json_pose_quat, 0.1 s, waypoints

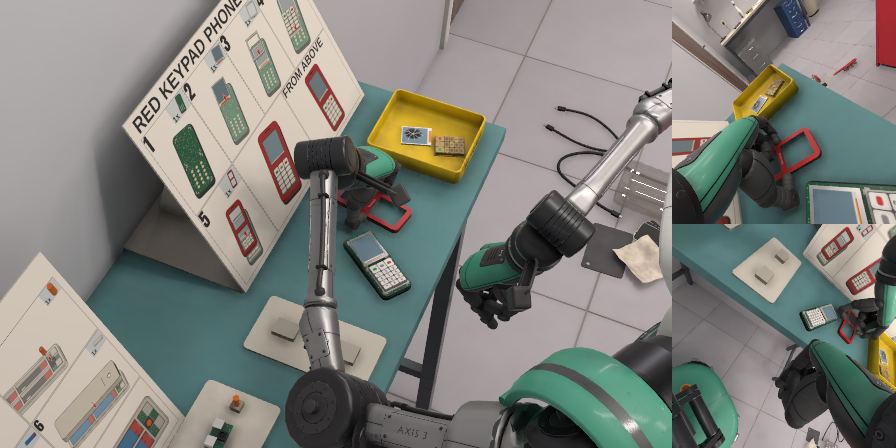R 314 48 11, -25 -13 -96, 86 44 -28, 0, tips 21 44 80, 17 48 125, 6 44 74, -10 40 66, -22 38 60. L 569 52 -3, -1 0 -100, -34 94 0, 28, tips 15 -17 107, 16 -77 108, 6 -43 73, -10 -40 65, -21 -39 59. Base. Camera -148 690 1164, 49 -39 -78, -60 -80 2
{"right": {"position": [0.314, 0.048, 0.011], "rotation": [0.073, -0.518, -0.844, 0.120], "gripper": 0.000, "thumb": [0.021, 0.044, 0.080], "index": [0.017, 0.048, 0.125], "middle": [0.006, 0.044, 0.074], "ring": [-0.010, 0.040, 0.066], "little": [-0.022, 0.038, 0.060]}, "left": {"position": [0.569, 0.052, -0.003], "rotation": [0.004, 0.171, -0.985, -0.002], "gripper": 0.028, "thumb": [0.015, -0.017, 0.107], "index": [0.016, -0.077, 0.108], "middle": [0.006, -0.043, 0.073], "ring": [-0.010, -0.040, 0.065], "little": [-0.021, -0.039, 0.059]}, "base": [0.000, 0.000, 0.000]}

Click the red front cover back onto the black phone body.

{"right": {"position": [0.315, 0.049, 0.011], "rotation": [0.073, -0.519, -0.844, 0.116], "little": [-0.022, 0.038, 0.061]}, "left": {"position": [0.569, 0.052, -0.004], "rotation": [0.006, 0.170, -0.985, -0.005], "gripper": 0.013, "thumb": [0.016, -0.025, 0.106], "index": [0.017, -0.069, 0.106], "middle": [0.006, -0.043, 0.070], "ring": [-0.010, -0.040, 0.062], "little": [-0.020, -0.039, 0.056]}}
